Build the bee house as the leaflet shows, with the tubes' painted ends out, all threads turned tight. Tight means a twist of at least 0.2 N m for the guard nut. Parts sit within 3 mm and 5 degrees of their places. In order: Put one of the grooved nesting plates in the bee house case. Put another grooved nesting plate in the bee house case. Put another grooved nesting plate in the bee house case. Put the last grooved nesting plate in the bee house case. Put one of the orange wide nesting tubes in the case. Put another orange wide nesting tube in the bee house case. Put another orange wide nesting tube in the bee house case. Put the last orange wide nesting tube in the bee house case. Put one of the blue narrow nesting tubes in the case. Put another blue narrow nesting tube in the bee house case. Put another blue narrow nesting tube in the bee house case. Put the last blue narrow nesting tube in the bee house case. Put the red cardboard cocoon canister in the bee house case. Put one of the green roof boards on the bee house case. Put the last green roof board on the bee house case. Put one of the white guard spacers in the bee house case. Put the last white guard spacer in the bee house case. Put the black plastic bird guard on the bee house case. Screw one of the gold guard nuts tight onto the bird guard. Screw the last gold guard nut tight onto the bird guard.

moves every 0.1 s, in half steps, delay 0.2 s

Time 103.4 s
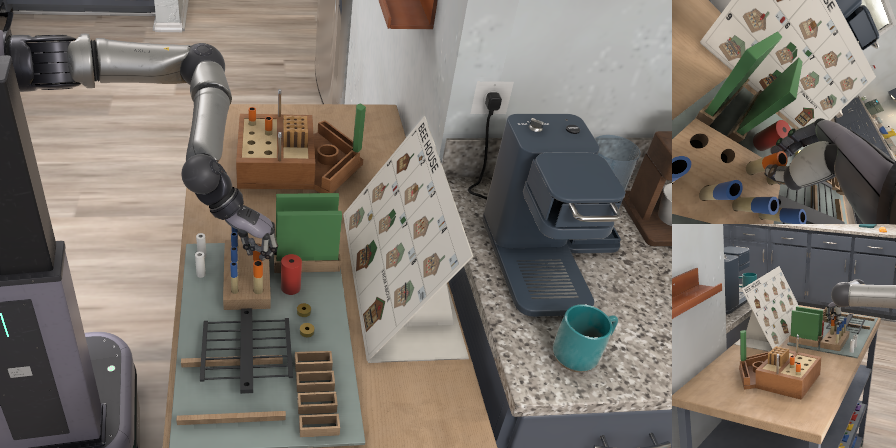C541 R476748513501600500598499481013t512525605i520550606m505551605r492534555e442690586

R497464497i499495498m500496498r500500497
R497452497t501510497m500495498
R499452498i499494498r500500498
R499466498r500500498
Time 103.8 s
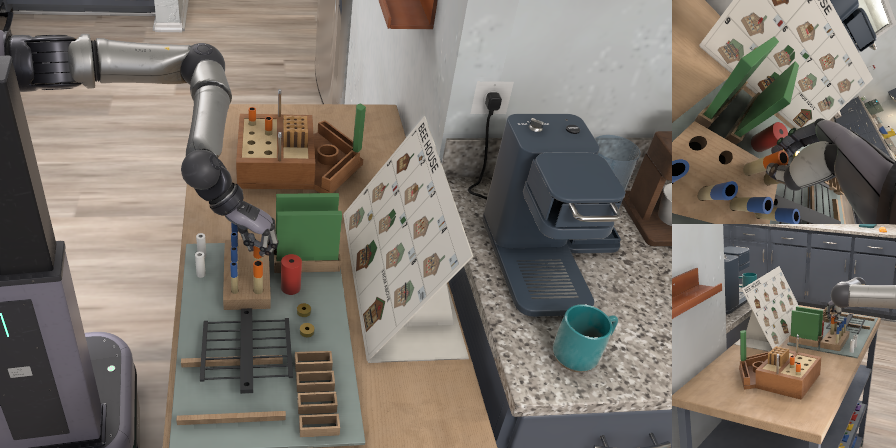C541 R476743513500600500598500481010t512528604i520550605m505550605r492534553e442690587

Rr500500498
hold
Rr500500498
hold
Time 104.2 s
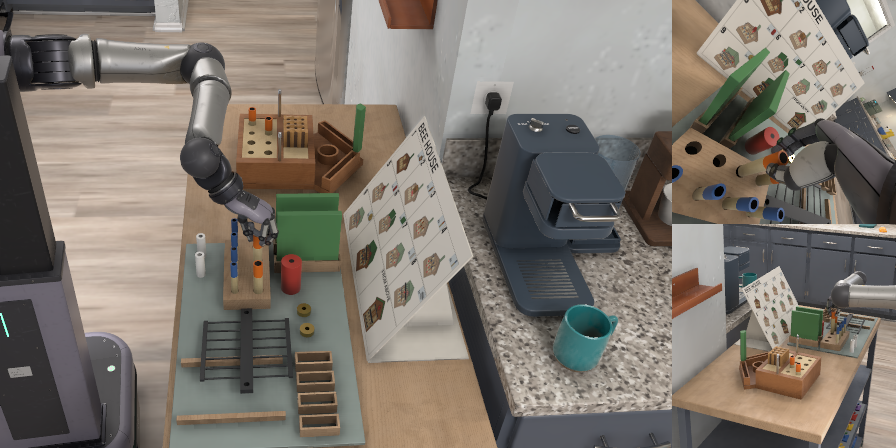C541 R476739513500600500598500481010t512528604i520550605m505550605r492534550e442690587

R499496498
R499480498r500501498
R499460498502498501500
R499426498
R499400498504496501500
R498378501505496504500r500501499
